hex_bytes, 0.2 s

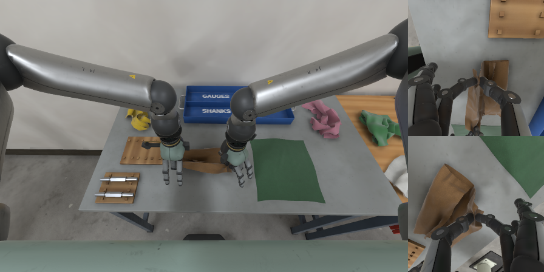R 96 592 287, 0 100 1, 68 1 -73, 0, tips 0 -12 143, 23 78 145, 0 6 143, -23 78 145. L -99 580 295, 0 100 1, 8 -1 100, 0, tips 0 13 144, 23 -78 145, 0 -5 143, -23 -78 145. Base. Head 0 54. Camera 671, 0 81 58, 100 0 0

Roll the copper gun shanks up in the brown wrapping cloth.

8837757AA7C67FF89DFFF80080080080080080080080080080080080080B8E47A78387FC7FFFFF800800800800800800800800800800800800800800800800800
